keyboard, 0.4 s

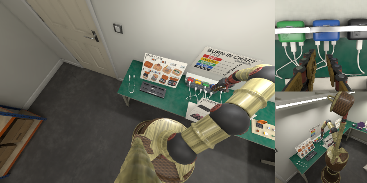R 736 938 377, 2 100 1, 94 -1 -34, 22. Base. Camera 1094, 0 93 36, 100 1 0

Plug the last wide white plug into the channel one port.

> a102 w23 i6 q5 l6 z28
